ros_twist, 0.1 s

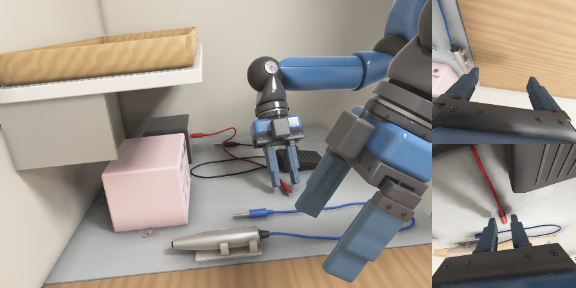R 507 8 25, -6 53 -85, -99 -11 0, 28. L 530 320 124, 53 0 -85, 0 100 0, 94. Camera 626 612 336, 1 -94 -35, -99 2 -10

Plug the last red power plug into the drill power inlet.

right_twist: {linear: {x: 0.001, y: 0.000, z: -0.019}, angular: {x: 0.00, y: 0.00, z: 0.00}}
right_gripper: {position: 0.028}
left_twist: {linear: {x: 0.000, y: 0.000, z: 0.000}, angular: {x: 0.00, y: 0.00, z: 0.00}}
left_gripper: {position: 0.094}
